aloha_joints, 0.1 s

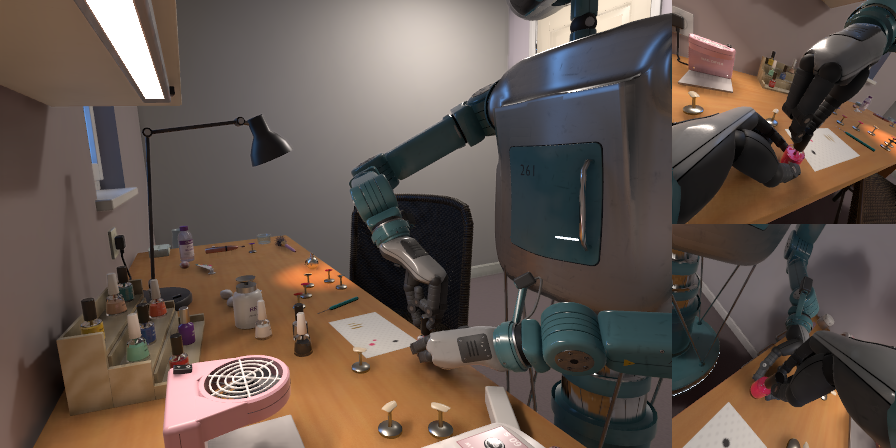R joints 69 27 -83 102 85 -59 -42, 379 0 67, 1 -1 -100, -32 95 -1, 1, tips 13 35 124, 17 59 125, 6 44 67. L joints 0 26 -36 110 41 -21 44, 378 7 21, 0 -88 -47, -100 0 0, 11, tips 15 -28 124, 15 -64 125, 6 -45 62. Torso joints 264. Camera 668 566 339, -25 -95 -17, -96 26 -5
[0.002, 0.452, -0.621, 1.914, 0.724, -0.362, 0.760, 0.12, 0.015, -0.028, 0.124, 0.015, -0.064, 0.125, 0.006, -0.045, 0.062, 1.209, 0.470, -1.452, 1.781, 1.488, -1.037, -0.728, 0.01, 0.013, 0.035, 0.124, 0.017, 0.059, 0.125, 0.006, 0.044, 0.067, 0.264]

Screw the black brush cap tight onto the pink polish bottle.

[0.001, 0.450, -0.619, 1.914, 0.721, -0.364, 0.761, 0.00, 0.017, -0.050, 0.117, 0.019, -0.042, 0.117, 0.006, -0.045, 0.062, 1.040, 0.540, -1.340, 1.989, 1.018, -1.015, -0.085, 0.00, 0.018, 0.051, 0.119, 0.019, 0.044, 0.119, 0.006, 0.044, 0.065, 0.264]
